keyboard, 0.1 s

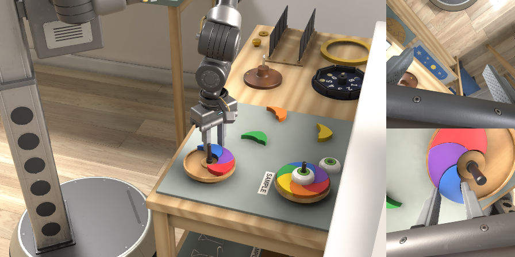R 27 820 1096, 0 100 0, -81 0 -58, 33. L -156 592 1570, 0 100 0, -33 0 95, 110. Base. Camera 879, -2 57 82, 100 3 0

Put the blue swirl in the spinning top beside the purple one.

R> z13
